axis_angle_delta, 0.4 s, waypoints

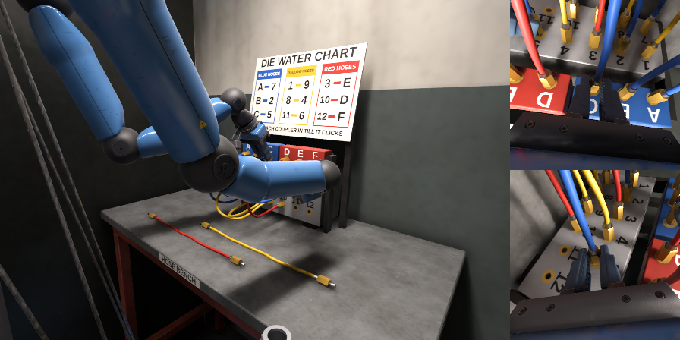R 637 -24 130, 40 81 -43, -8 49 86, 18. L 616 95 226, 62 10 -78, -16 99 0, 18. Base. Camera 23 -603 384, 61 76 -22, 79 -62 1

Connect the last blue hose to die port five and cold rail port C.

right position: 1.8 0.3 0.0; rotation: 0.07 -0.41 -0.91 0.3; gripper: 0.0
left position: 0.4 0.1 0.0; rotation: 0.14 -0.97 0.19 0.4; gripper: 0.0
base: 0.0 0.0 0.0
